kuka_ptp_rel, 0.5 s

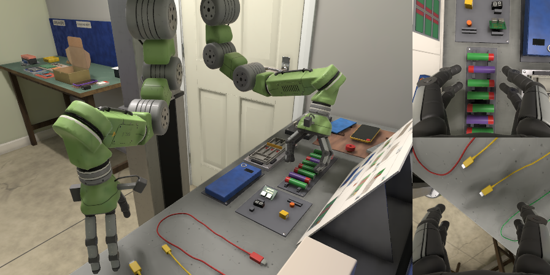R joints 71 -15 64 67 69 -155 51, 220 -570 83, 3 2 -100, 58 -82 0, 126, tips 18 -74 147, 18 74 147, -18 74 147, -18 -74 147. L joints -19 -2 59 47 67 -124 57, 496 -56 64, -8 -39 -92, -98 19 1, 74, tips 18 45 147, 18 -44 147, -18 -44 147, -18 45 147. Torso joints 737. Base. Camera 638 -876 537, -46 77 -44, 87 50 -3

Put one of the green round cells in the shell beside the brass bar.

L: PTP_REL {A1 0.01, A2 0.40, A3 -3.01, A4 0.22, A5 -2.15, A6 3.39, A7 -2.98}
